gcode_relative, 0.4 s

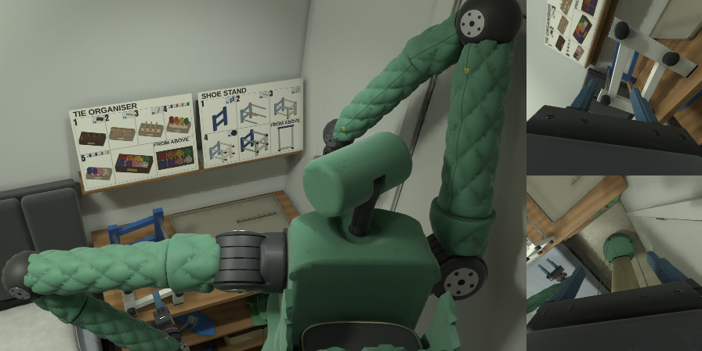R 444 -15 581, 0 0 -100, 0 -100 0, 110. L 344 495 180, 94 35 0, 7 -19 -98, 60. Base. Camera -689 285 1579, 77 -7 -64, -3 -100 7

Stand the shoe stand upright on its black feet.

M2
